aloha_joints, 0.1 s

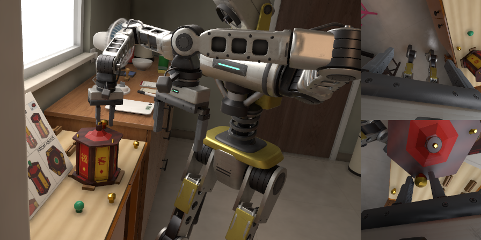R joints 70 99 -88 134 -100 75 -30, 260 -373 908, 0 0 -100, 91 -41 0, 33. L joints 117 29 -105 102 -68 85 -111, 416 89 1073, 0 0 -100, 0 -100 0, 110. Torso joints 432. Base. Camera 960 534 1373, -73 -59 -35, -66 74 12
[2.034, 0.506, -1.827, 1.773, -1.180, 1.475, -1.946, 1.00, 1.214, 1.729, -1.532, 2.332, -1.751, 1.310, -0.522, 0.30, 0.432, 0.000, 0.000, 0.000]

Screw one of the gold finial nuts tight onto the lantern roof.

[2.034, 0.506, -1.827, 1.772, -1.179, 1.476, -1.946, 1.00, 1.261, 1.729, -1.572, 2.334, -1.753, 1.319, -1.011, 0.30, 0.431, 0.000, 0.000, 0.000]
